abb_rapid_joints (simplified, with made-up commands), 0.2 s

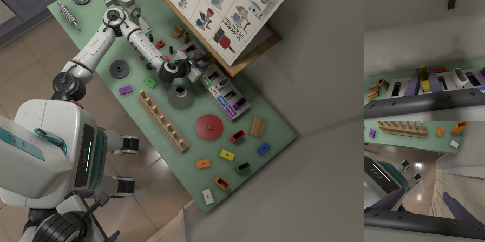R joints -10 142 64 107 154 -103 21, 250 -170 328, 0 0 -100, 64 -77 0, 128. L joints 87 68 -85 115 34 -89 87, 565 458 118, 63 55 -55, 66 -75 0, 26. Torso joints 291. Camera 474 -51 1063, -1 23 -97, 100 6 0
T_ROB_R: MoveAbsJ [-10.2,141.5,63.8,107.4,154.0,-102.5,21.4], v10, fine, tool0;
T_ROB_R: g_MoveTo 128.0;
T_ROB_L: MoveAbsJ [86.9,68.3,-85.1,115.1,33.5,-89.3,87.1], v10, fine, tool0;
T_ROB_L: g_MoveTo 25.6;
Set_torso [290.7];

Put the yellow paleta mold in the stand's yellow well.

T_ROB_L: MoveAbsJ [85.1,68.3,-85.7,115.1,31.9,-88.3,88.5], v80, fine, tool0;
T_ROB_L: g_MoveTo 20.7;
